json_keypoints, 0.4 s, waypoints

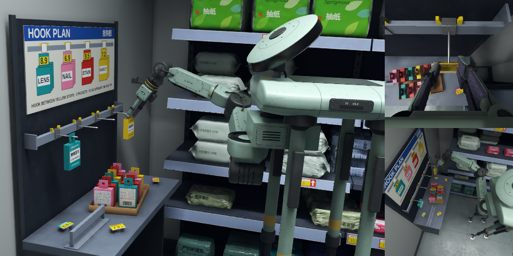R 687 -502 341, 56 -14 -82, -23 -97 1, 35. Base. Camera 394 1345 720, 1 -97 -23, -100 -2 5
{"arm": {"points": [619.8, -485.5, 439.0, 693.5, -475.4, 341.0, 681.0, -528.6, 341.3]}, "base": [0.0, 0.0, 0.000]}

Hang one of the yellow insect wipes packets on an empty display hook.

{"arm": {"points": [659.1, -494.1, 437.0, 732.6, -485.6, 339.0, 720.7, -536.0, 339.4]}, "base": [0.0, -0.1, 0.000]}
